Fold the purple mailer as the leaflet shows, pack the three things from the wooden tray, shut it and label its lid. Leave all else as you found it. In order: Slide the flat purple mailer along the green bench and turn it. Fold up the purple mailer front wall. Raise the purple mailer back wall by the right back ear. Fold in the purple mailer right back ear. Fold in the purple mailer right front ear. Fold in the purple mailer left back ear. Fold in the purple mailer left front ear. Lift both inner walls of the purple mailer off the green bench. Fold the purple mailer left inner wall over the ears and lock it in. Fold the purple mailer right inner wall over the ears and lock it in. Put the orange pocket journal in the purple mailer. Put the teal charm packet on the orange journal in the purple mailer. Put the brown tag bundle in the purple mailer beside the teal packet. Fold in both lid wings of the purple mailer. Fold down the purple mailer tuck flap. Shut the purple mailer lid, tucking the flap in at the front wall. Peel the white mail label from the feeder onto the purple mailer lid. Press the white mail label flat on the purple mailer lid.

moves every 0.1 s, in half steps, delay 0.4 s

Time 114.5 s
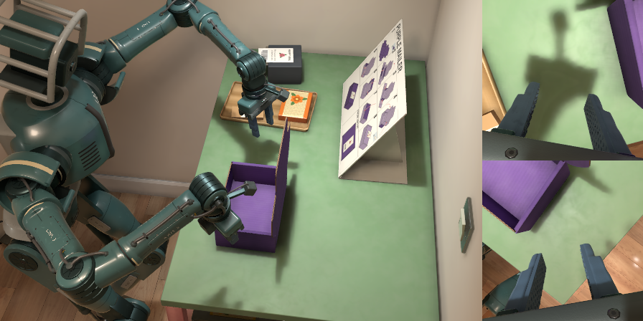C547 R480806476511597523567510426039e410775429 L504822583513599497431507428051e451761644

R500500500 L516502540507536505500e500500500
L516502540509534505500
L516502540509534505500
L519504542507534507509
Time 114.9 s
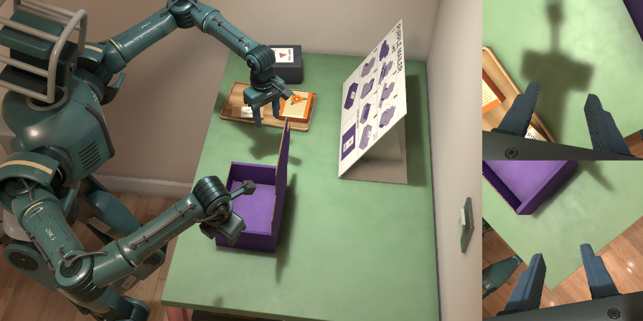C547 R479803472505597525576512437039e410774429 L508822591507600499414506449051e451763645

L526508554507534505500
L533516563504534504518
L538522570504528502500
L540524570504524502516
